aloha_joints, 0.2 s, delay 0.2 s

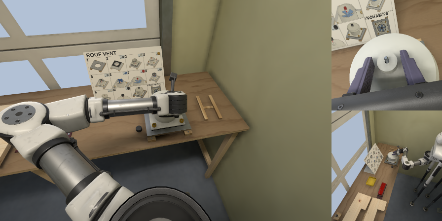R joints -56 99 93 136 -39 -82 85, 746 -49 169, 81 9 -58, 12 -99 1, 44. Torso joints 665. Base. Camera 250 -7 606, 68 -6 -73, -9 -100 0
[-0.979, 1.725, 1.623, 2.382, -0.672, -1.434, 1.479, 0.40, 0.665, 0.000, 0.000, 0.000]

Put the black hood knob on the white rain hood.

[-1.032, 1.750, 1.470, 2.365, -0.861, -1.440, 1.507, 0.49, 0.665, 0.000, 0.000, 0.000]
